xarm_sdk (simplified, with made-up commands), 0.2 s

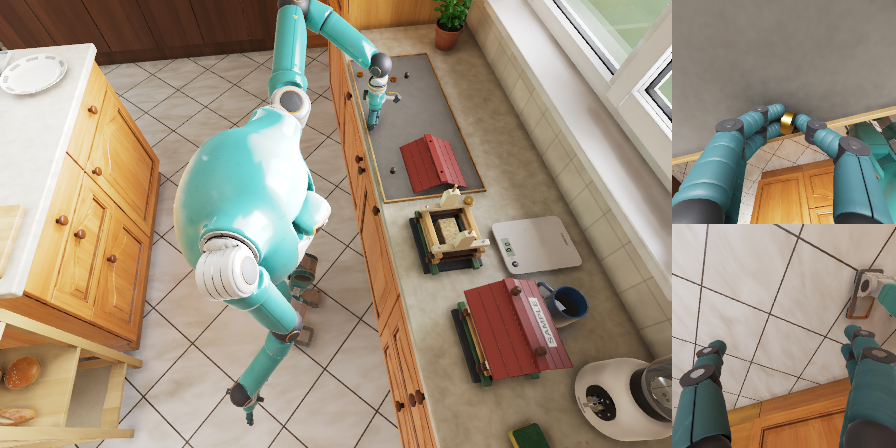R 3 -435 414, 1 0 -100, 0 100 0, 126, tips 0 -75 146, 12 74 147, -12 74 147. L 259 496 923, -1 0 -100, -1 -100 0, 11, tips 0 21 145, 12 -7 147, -12 -8 147. Base. Camera 307 -484 1866, -9 49 -86, 98 18 0
right.set_servo_cartesian([2.6, -435.4, 413.8, 179.7, 0.3, 179.7])
right.set_gripper_position(850)
right.move_thumb(0.0, -74.9, 145.6)
right.move_index(11.5, 73.7, 146.7)
right.move_middle(-11.5, 73.7, 146.7)
left.set_servo_cartesian([259.3, 495.7, 923.1, -180.0, 0.4, -0.4])
left.set_gripper_position(76)
left.move_thumb(0.0, 20.8, 145.1)
left.move_index(11.5, -7.1, 146.9)
left.move_middle(-11.5, -8.0, 146.5)
base.move(0.0, 0.0, 0.0)

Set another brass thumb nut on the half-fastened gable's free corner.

right.set_servo_cartesian([2.5, -435.5, 413.8, 179.7, 0.3, 179.7])
right.move_index(11.5, 73.6, 146.8)
right.move_middle(-11.5, 73.6, 146.8)
left.set_servo_cartesian([259.3, 495.5, 922.9, -180.0, 0.4, -0.4])
left.set_gripper_position(56)
left.move_thumb(0.0, 18.8, 145.2)
left.move_index(11.5, -4.5, 146.7)
left.move_middle(-11.5, -7.0, 146.5)
base.move(-0.2, 0.0, 0.0)
